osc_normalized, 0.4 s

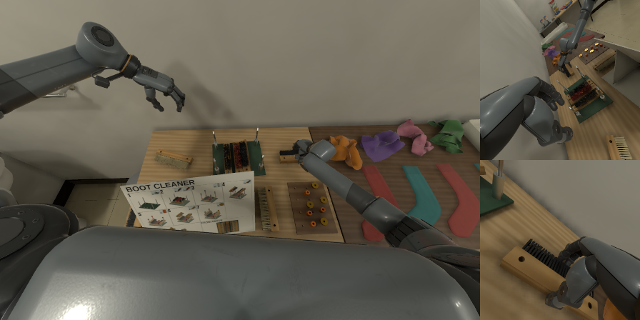R 582 -264 22, 0 -1 -100, 99 11 0, 60, tips 16 7 124, 27 83 125, 6 83 124, -13 40 63. L 543 281 340, 0 0 -100, -18 98 0, 44, tips 17 -16 123, 26 -77 125, 6 -77 124, -13 -40 66. Base. Head 4 60. Camera 117 5 741, 50 3 -87, 7 -100 0

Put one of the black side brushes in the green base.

[-0.004, 0.055, 0.324, 0.000, 0.014, 0.197, 0.07, 0.008, 0.013, -0.006, -0.007, -0.028, -0.006, 0.000, -0.023, -0.002, 0.000, 0.000, -0.025, 0.000, 0.000, 0.000, 0.000, 0.000, 0.000, 0.08, 0.000, 0.000, 0.000, 0.000, 0.000, 0.000, 0.000, 0.000, 0.000, 0.000, 0.000, 0.000, 0.000, 0.000, 0.000, 0.000, 0.000]
